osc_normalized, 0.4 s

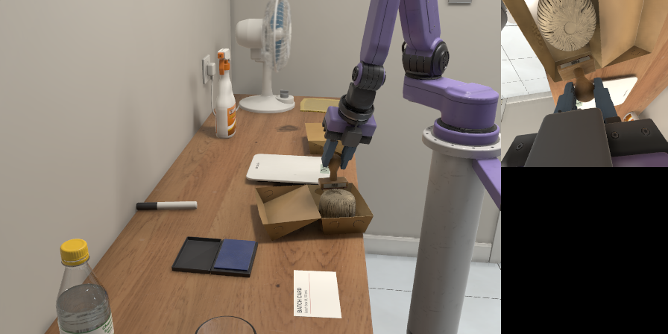R 263 22 121, 24 -30 -92, 96 23 17, 29. Camera 289 1056 538, 14 -91 -39, -99 -15 0

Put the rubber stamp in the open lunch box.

[0.027, 0.006, -0.286, 0.000, 0.000, 0.000, 1.00]
